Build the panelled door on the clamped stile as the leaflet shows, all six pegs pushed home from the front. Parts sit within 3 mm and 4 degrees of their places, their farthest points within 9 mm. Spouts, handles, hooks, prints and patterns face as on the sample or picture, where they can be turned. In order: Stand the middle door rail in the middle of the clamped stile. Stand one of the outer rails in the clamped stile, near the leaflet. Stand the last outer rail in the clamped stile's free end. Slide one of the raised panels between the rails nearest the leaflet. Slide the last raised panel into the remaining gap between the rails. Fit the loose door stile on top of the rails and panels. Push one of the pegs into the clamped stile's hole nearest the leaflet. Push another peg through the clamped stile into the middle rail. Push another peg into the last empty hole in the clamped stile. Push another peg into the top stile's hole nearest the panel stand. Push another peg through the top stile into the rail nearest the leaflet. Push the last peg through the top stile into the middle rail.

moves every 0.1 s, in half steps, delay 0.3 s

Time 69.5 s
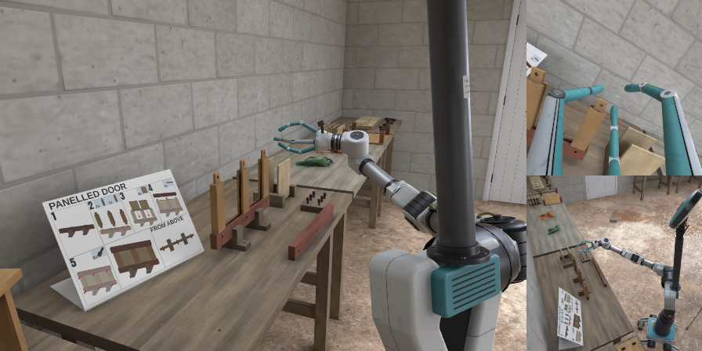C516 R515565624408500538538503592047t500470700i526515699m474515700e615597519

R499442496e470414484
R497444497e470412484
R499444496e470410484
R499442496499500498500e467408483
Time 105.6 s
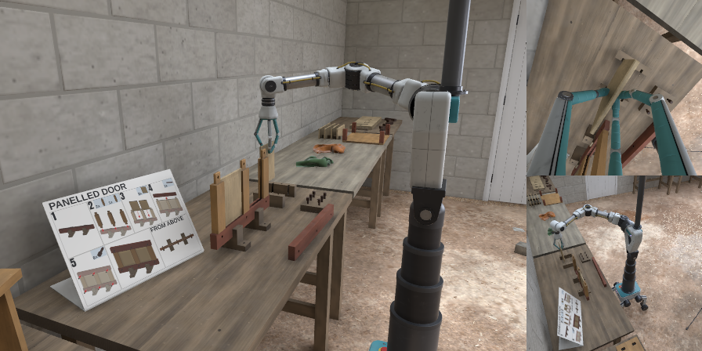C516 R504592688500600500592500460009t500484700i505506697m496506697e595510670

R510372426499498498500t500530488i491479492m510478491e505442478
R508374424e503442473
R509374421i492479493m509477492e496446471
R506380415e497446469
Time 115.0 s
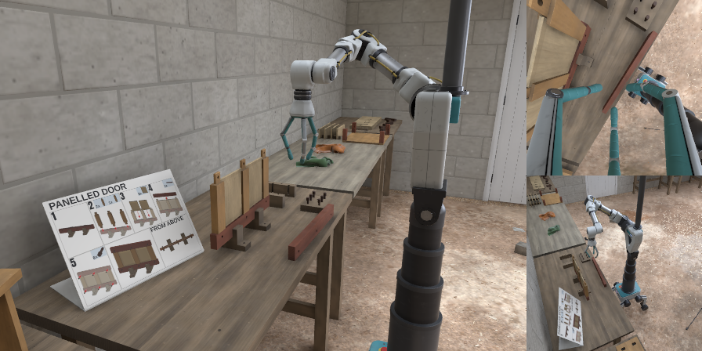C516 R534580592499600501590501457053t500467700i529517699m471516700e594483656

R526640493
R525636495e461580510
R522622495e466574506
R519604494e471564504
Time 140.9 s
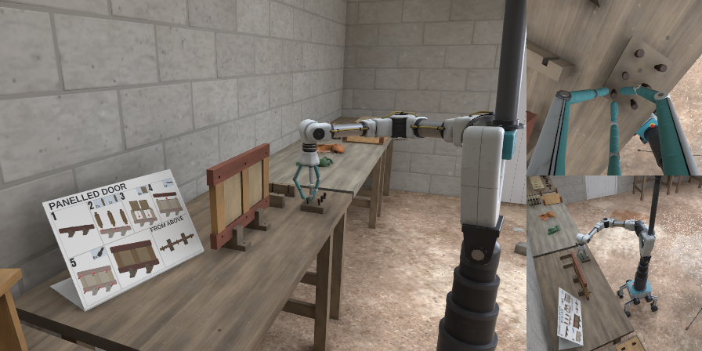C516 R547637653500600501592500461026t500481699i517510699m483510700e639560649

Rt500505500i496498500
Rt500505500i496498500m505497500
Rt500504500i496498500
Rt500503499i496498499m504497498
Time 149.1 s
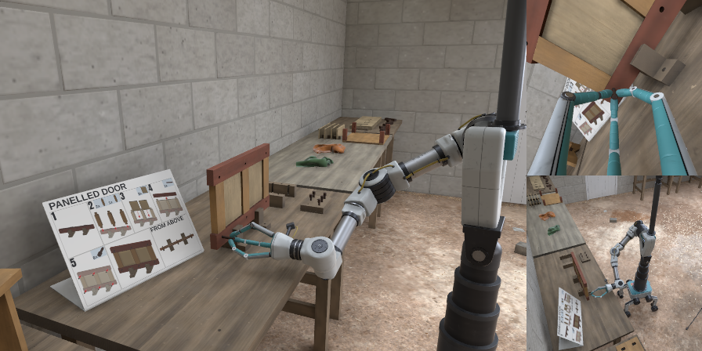C516 R476632541409504542503600498007t500490698i509505698m492505698e596599575

hold
R485498510
R482498513
R478498514
R475498517
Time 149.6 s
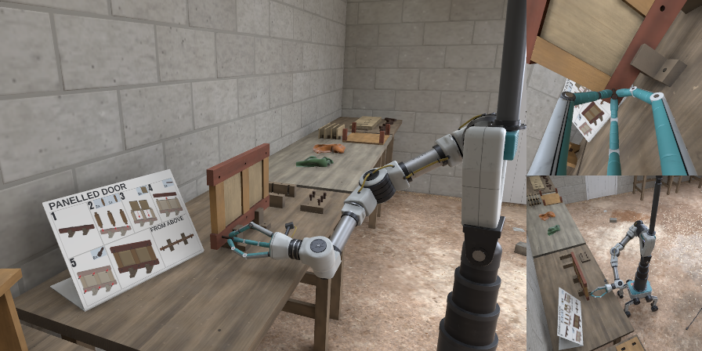C516 R475632541409504542503600498007t500490698i509505698m492505698e596599575

R475498517t500525490i469482484m531482484
R473498518
R473498518
R470500518
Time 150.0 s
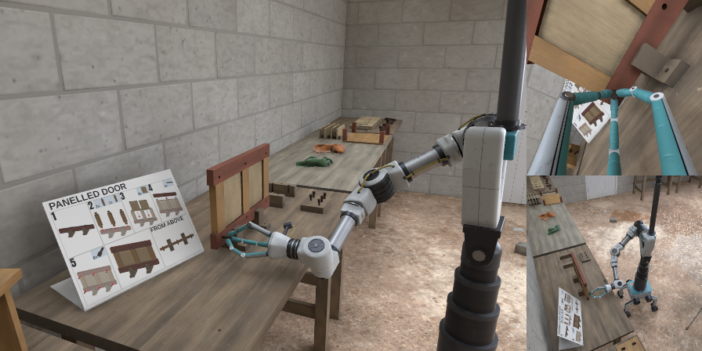C516 R473632542409504542503600498007t500490698i509505698m492505698e596599574

R470500518
R473500518
R473498518
R474498519
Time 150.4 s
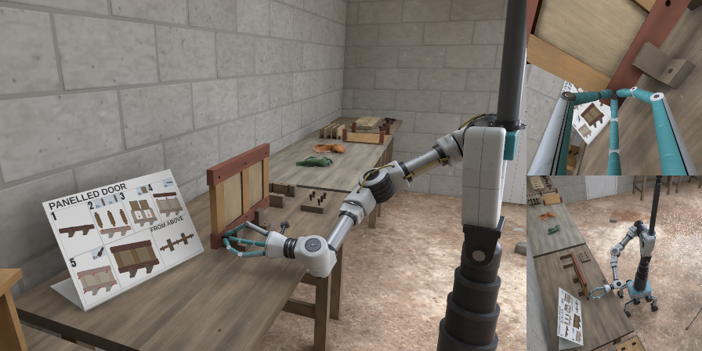C516 R471632543409504542503600498007t500491698i509506698m492505698e596599573

R473498521
R477498520
hold
hold
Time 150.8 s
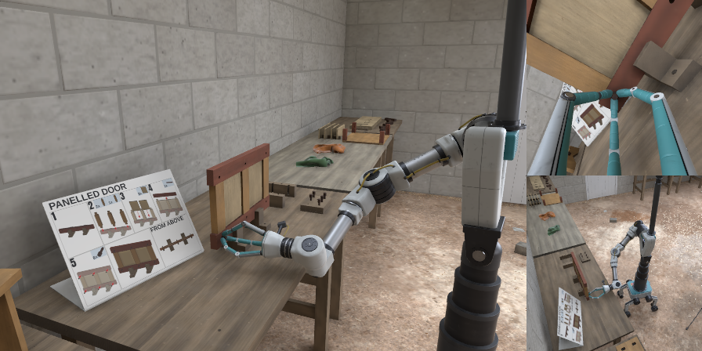C516 R469632544409504542503600498007t500491698i509506698m492505698e595598572

R485500513
R494498508t500518493i476485489m524486489
R500498503500500500500t500506498i492495497m508495497
R504498499t500499500i501500500m500501500
R506498498t500499500i501501500m499501500
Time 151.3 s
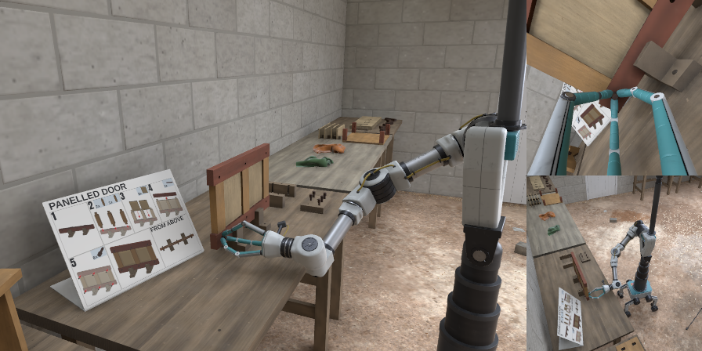C516 R469632544409504542503600498007t500491697i509506698m492505698e595598572

R506498498m501500500
R516498494m501500500
R529498491499500498500t500497500i503502500m498502500
R551494498498500494500t500496500m497502499
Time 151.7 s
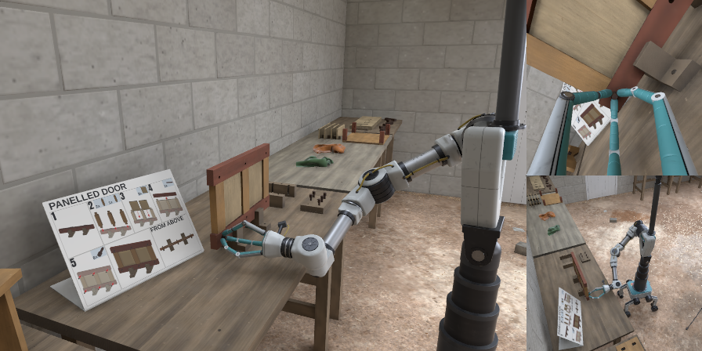C516 R469632544409504542504600498012t500488698i511507698m490506698e595598573

R568488515494500487500
R580478547490500477500t500497500i502501500m496502500e519482613
R584470576485500468500t500497501i502500501m497501501e527472638
R588462596483500459500i502500501m497501501e537462650
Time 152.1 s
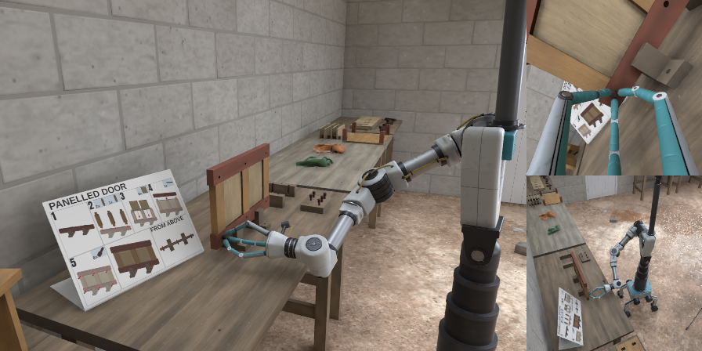C516 R473632543409505542505600497017t500486698i513509698m488508698e596599576

R589460603482500458500t500498501i502500501e546460648
R589460603481500456500
R587462604481500456500m499500501
R586462606481500456500
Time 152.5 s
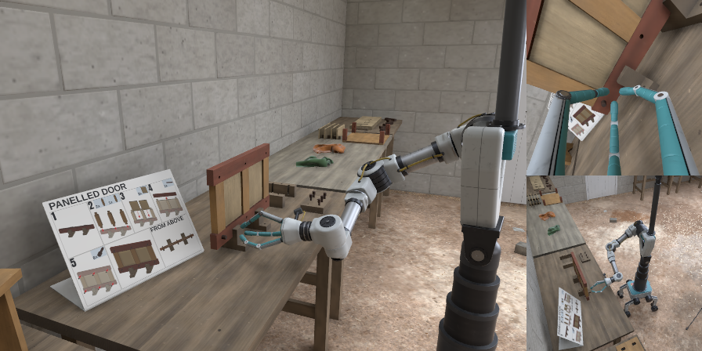C516 R488630555412526540524596489024t500482699i516509699m484509699e602594603

R586466606482498455500
R584468607482498455500
R583472608482498455500
R580476611482500458500
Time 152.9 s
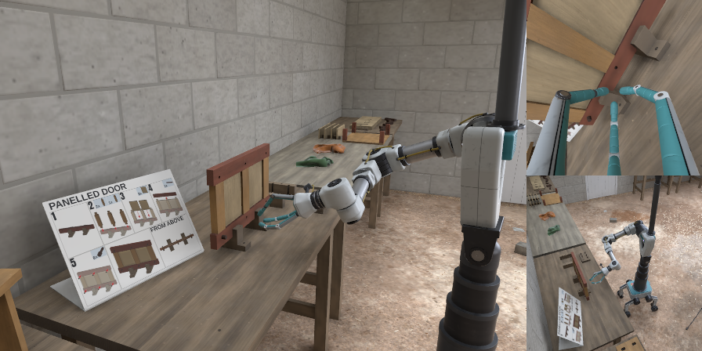C516 R501626570420548536544588480026t500481699i516509700m483510700e610589618

R580480611482500458500
R578484612482500458500
R577486613482500458500
R572490615482500458500
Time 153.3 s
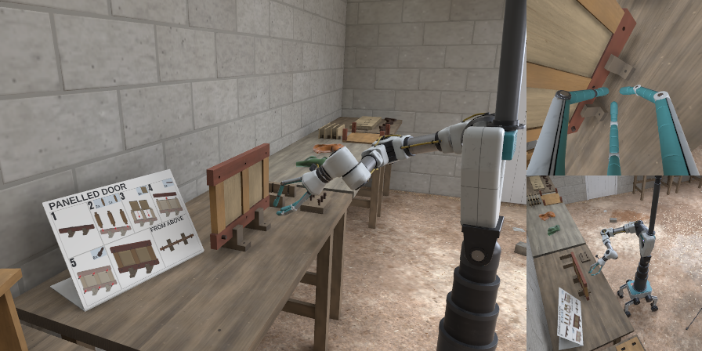C516 R516623588434570529564572472026t500481699i516509700m483510700e622580635

R571494616482500458500
R571498616483500459500
R571502619483500459500
R571504619483500459500
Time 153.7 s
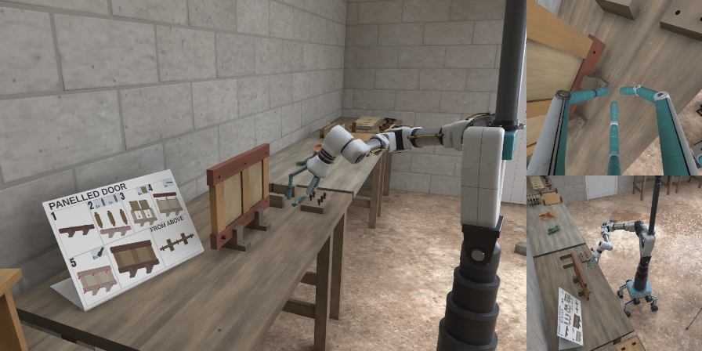C516 R529622606452585521578552466026t500481699i516509700m483510700e636571646

R568504618485498461500
R566504617485498461500
R564506611484500463500
R554516593487500469500e512486505
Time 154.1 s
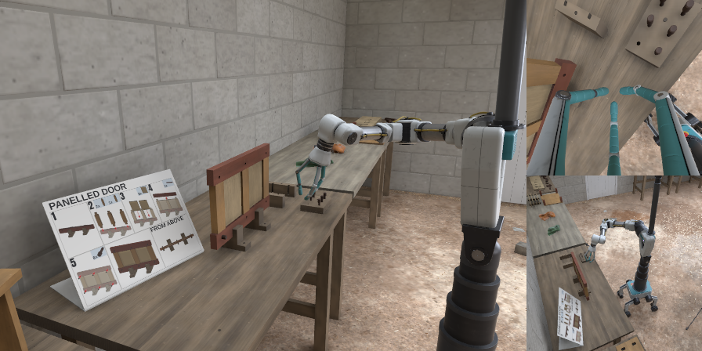C516 R544624628476596511588526461026t500481699i516509700m483510700e647564653

R543528571490500477500e508492503
R529536543494500484500e503504500
R515534521
R505522506
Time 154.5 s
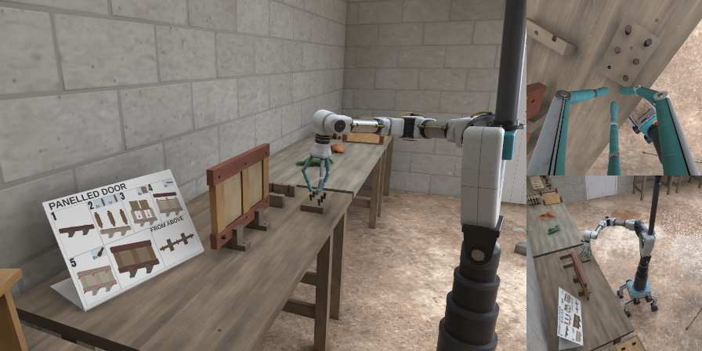C516 R554626643493600503592507461026t500481699i516509700m483510700e650562654

R502512499
hold
hold
hold
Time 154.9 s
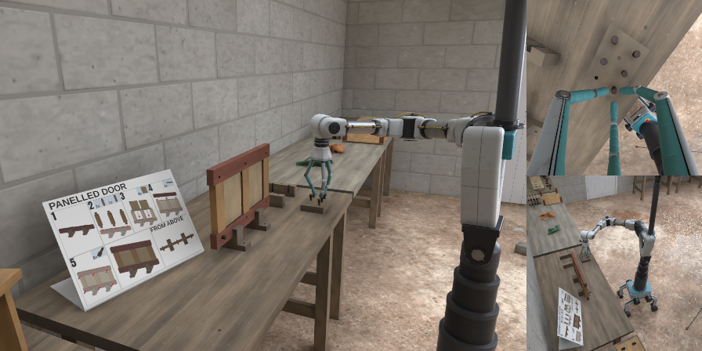C516 R558631649500600499592500461026t500481699i516509700m483510700e650563654

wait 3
R500496497
hold
hold
R499506496
R500518494
R500526494
R502526496
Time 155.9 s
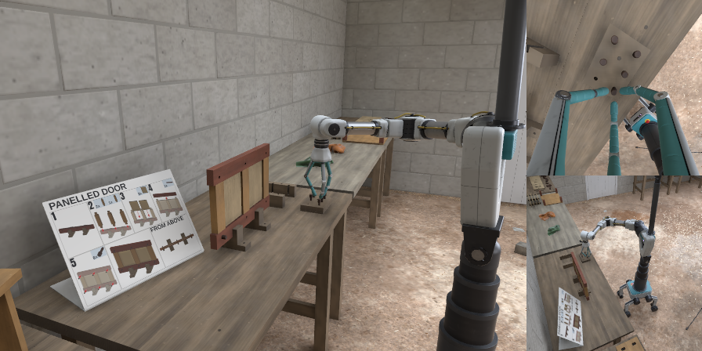C516 R558632649500600500592500460026t500481699i516509700m483510700e650563654

R500518497
hold
hold
Rt500502500i497499500m503499500
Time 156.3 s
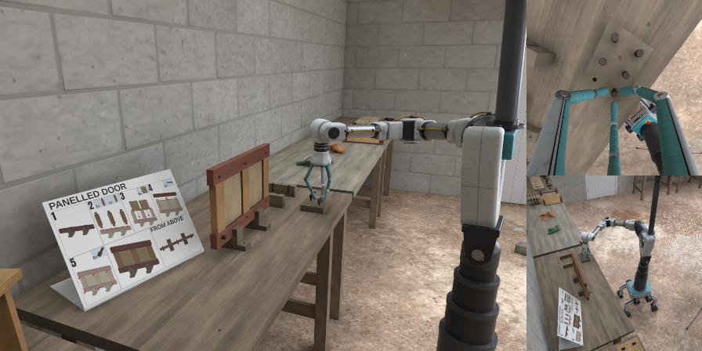C516 R558636648500600500592500460026t500481699i516509700m483510700e650565653

Rt500504500i495497500m505497500
Rt500504500m505497500
Rt500504501i496497500m505497500
Rt500504500i497498500m504498500
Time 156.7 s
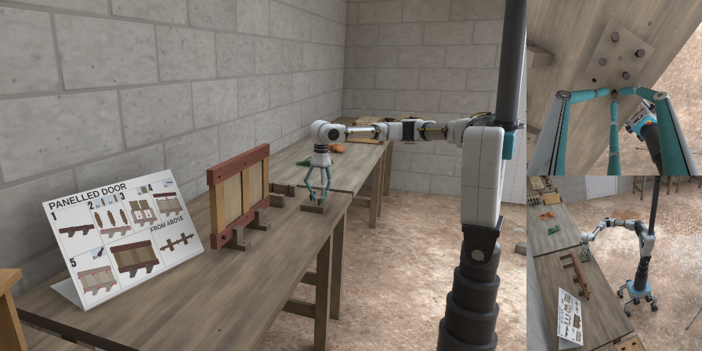C516 R558637648500600500592500460023t500482699i515509700m484509700e650565653

Rt500501500i499499500m502499500
Rt500507497i491495496m510495496
Rt500513495i482490492m518490492
Rt500517493i477487489m522487489
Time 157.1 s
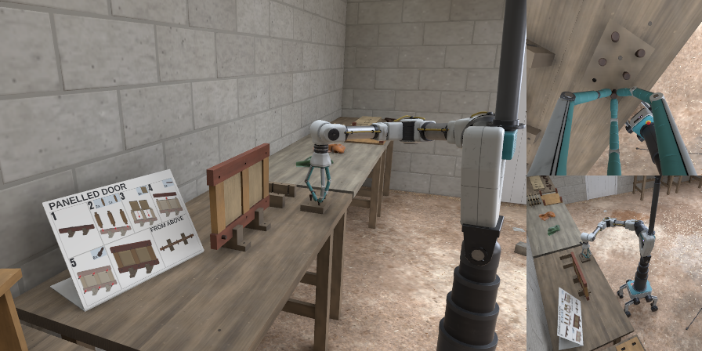C516 R558637648500600500592500460012t500487700i510506700m490506700e650565653

Rt500520492i474485487m526485487
Rt500521492i472484486m527483486
Rt500522491i470483485m529482484
Rm530482484
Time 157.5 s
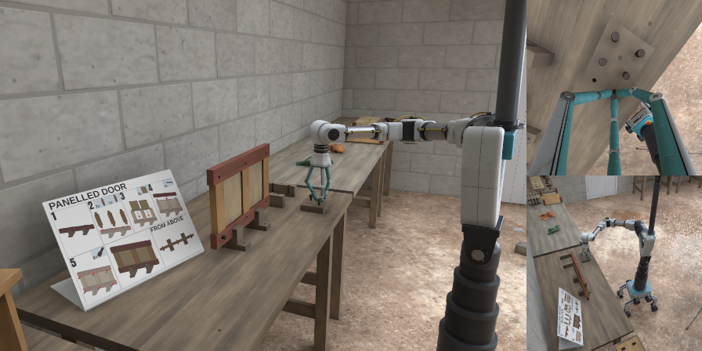C516 R558637648500600500592500460008t500489698i509505699m492505699e650565653

R500490497i471483485
R500478497m529482484
R500458494501500502500
R498438491503500503500
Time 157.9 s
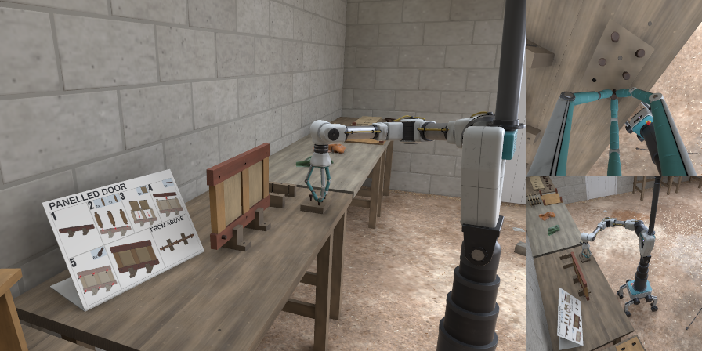C516 R558637648500600500592500460007t500489698i508505699m492505699e650565653

R492434478506500510500
R479444457510500521500
R469462440513500531500
R461478428515500539500
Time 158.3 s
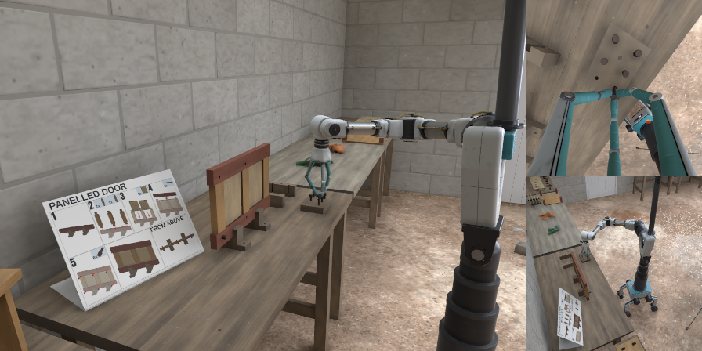C516 R558630648499600501592501460007t500489698i508505699m492505699e650563654

R458486420518500542500e522518505
R455488417517498544500
R455490414518498545500
R454492416518498545500
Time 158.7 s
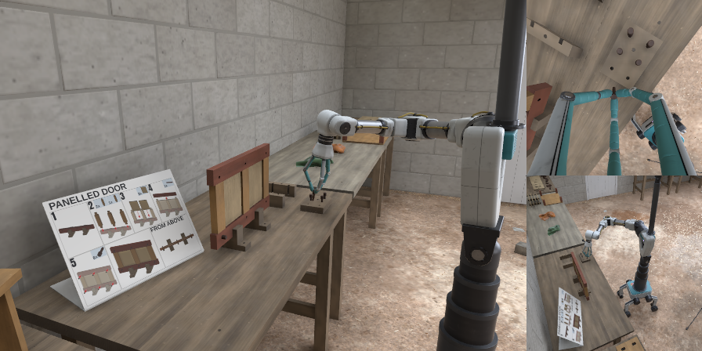C516 R551624640482598509590520461007t500489698i508505699m492505699e652563654

R454496416518500545500
R452498414518500545500m530481484
R451502416518500545500
R449504417518498545500
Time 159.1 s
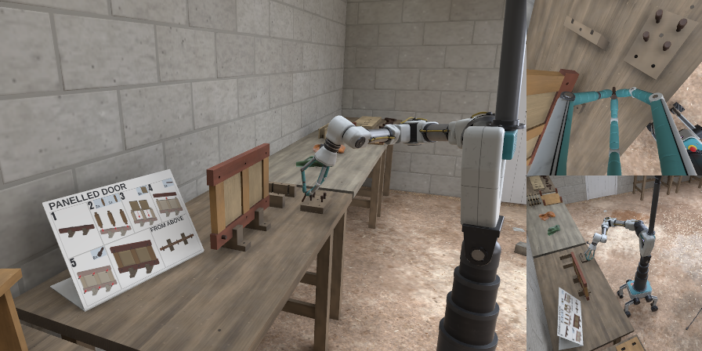C516 R542623628459589519582545465007t500489698i508505699m492505699e654567654

R451508418518498545500
R449512420518500545500
R449516420519500547500
R448520421519500547500
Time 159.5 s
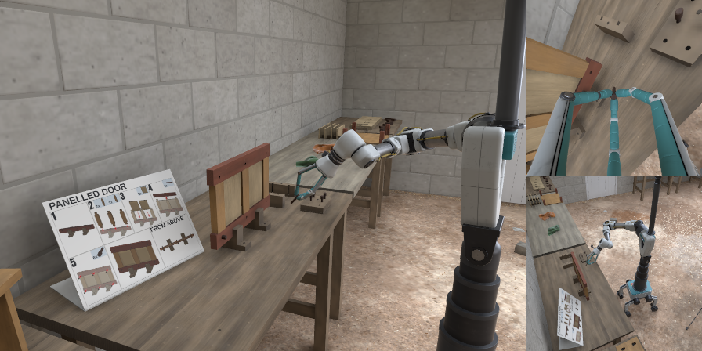C516 R531623614437572528566569472007t500489698i508505699m492505699e648579650

R446524422519500547500
R446526422519498547500
R443528422519498547500
R443530422519498547500t500521492m529481484
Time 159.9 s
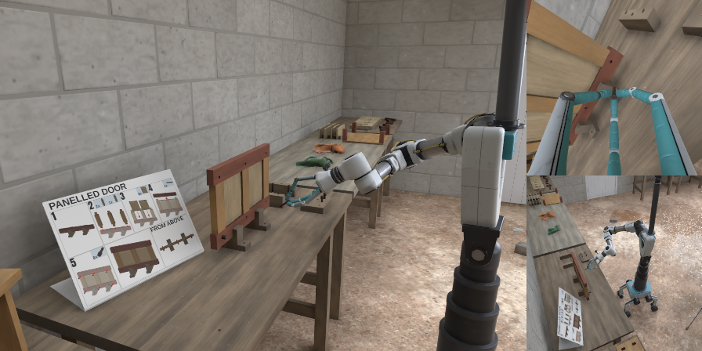C516 R523624604423554534549584479007t500489698i508505699m492505699e643588644

R445532424519500547500e456562427
R446532425518500545500
R447528432517498541500
R448524442514498535500
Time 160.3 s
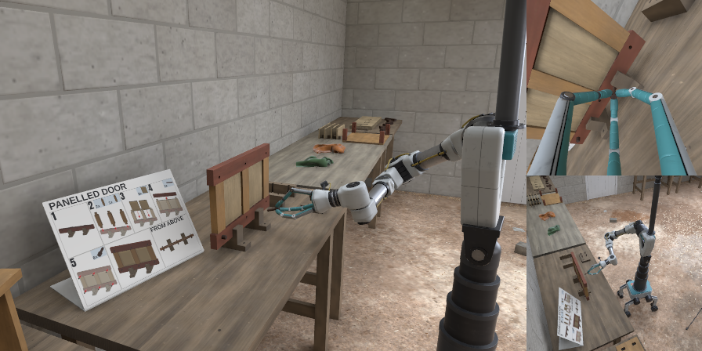C516 R511628591411525539523597490007t500489698i508505699m491505699e634604630

R451520458511498525500
R457512474
R468506488504500507500
hold
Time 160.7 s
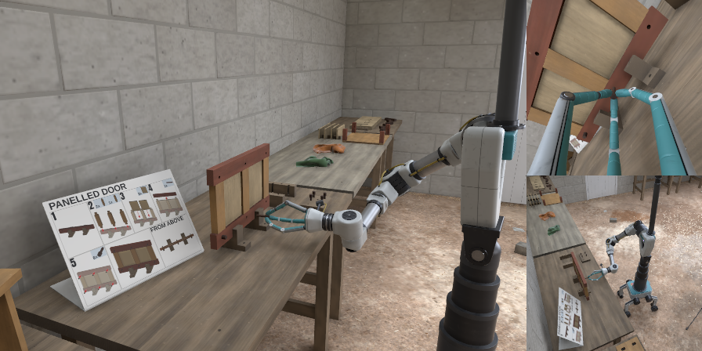C516 R502631581408503540503600498007t500489698i508505699m491505699e627610618

hold
hold
hold
hold
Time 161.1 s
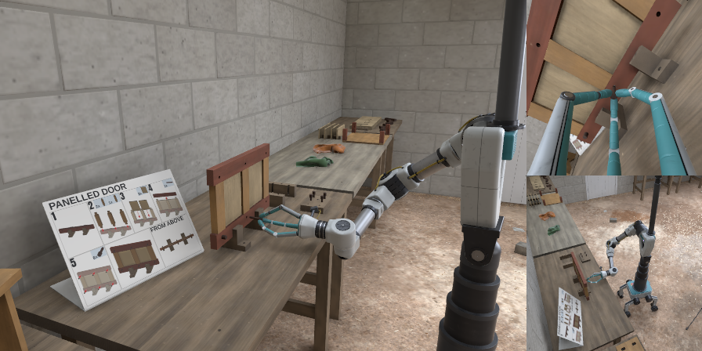C516 R498632580408500540500600500007t500489698i508505699m491505699e624611615

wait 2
R499498498500498500500
R496500501500494497500
R493500504500492497500
R491500505
R488498505
R487498503
